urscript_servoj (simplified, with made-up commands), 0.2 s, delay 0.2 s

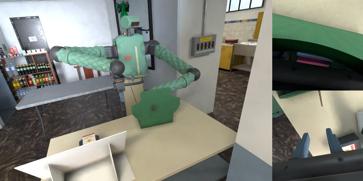R joints 104 41 -108 103 99 -79 -33, 784 -166 262, -2 0 -100, 100 4 -2, 39. L joints 64 29 -84 101 58 -85 74, 753 17 17, 16 1 -99, 4 -100 -1, 94. Torso joints 844. Base. Camera 1653 -169 676, -91 10 -39, 15 98 -10
right: servoj([1.8200, 0.7123, -1.8929, 1.7929, 1.7328, -1.3827, -0.5810])
right: rq_move(165)
left: servoj([1.1212, 0.5111, -1.4611, 1.7614, 1.0044, -1.4890, 1.2857])
left: rq_move(37)
set_torso([0.844])
set_base([0.000, 0.000, 0.0000])

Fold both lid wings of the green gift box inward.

right: servoj([1.8185, 0.7078, -1.8916, 1.7910, 1.7326, -1.3826, -0.5783])
left: servoj([1.1367, 0.5170, -1.4455, 1.7844, 1.0221, -1.5165, 1.2912])
set_base([0.000, 0.000, 0.0004])
